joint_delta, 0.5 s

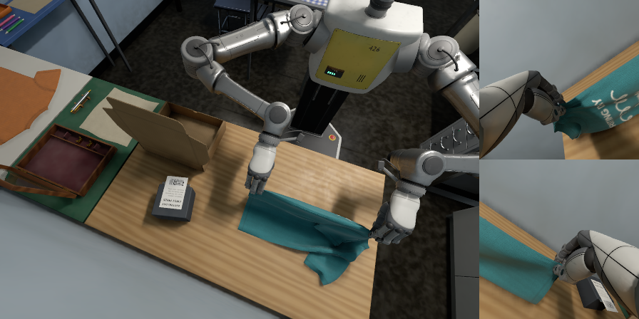R joints 70 65 -76 127 23 -76 93, 674 -192 139, 36 -1 -93, 93 -5 36, 0, tips 19 50 131, 25 63 135, 6 60 134, -11 56 131. L joints 60 59 -63 123 23 -74 80, 691 179 136, 36 -2 -93, -93 4 -36, 0, tips 18 -49 132, 25 -63 136, 7 -60 135, -11 -54 131. Torso joints 581. Base. Camera 902 -184 812, -41 -13 -90, -33 95 1

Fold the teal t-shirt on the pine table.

R447497480550417462536500t505534478i496473487m500488494r500500500 L446510476553418485540500t505462476i496528487m499513493r500500500 B500500500
